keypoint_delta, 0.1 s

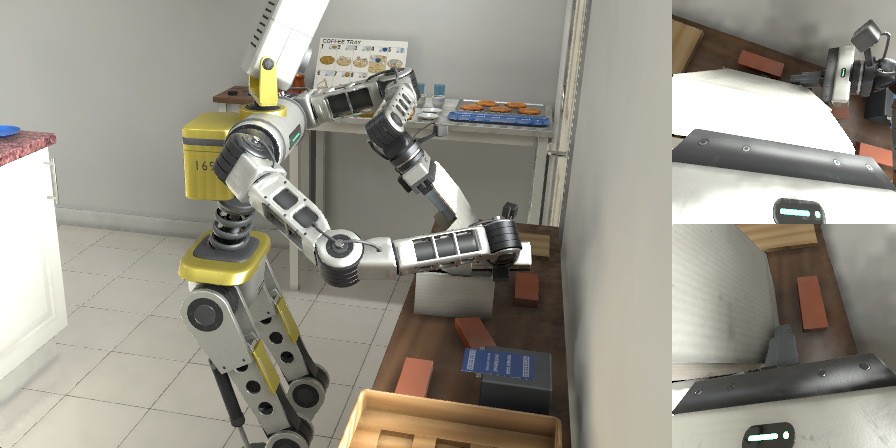R 342 636 1473, 18 61 77, 98 -9 -16, 0. L 240 519 1520, 66 74 -11, -15 0 -99, 71. Base. Camera 732, 1 35 94, 100 -2 0

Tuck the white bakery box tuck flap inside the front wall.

R500501500495500501503500500 L498514500520479493522479502 B500500500
